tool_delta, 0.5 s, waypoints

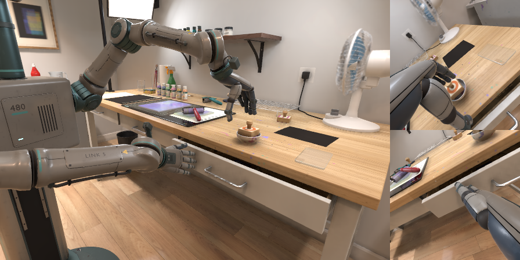R -99 328 680, -37 48 80, 93 20 31, 26, tips 56 104 74, 29 140 91, 3 149 98, -18 141 93, -40 120 81. L 146 152 621, 9 100 -4, -83 5 -56, 84, tips 15 2 122, 21 -96 121, 4 -97 123, -13 -98 119, -28 -96 101. Camera 383, 0 31 95, 100 -1 0

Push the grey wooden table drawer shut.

R519552520497503495501t501500500i498500501m503502498r500500500l500500500 L486464496496496541501t499501500i500500500m500500500r500500500l500500500
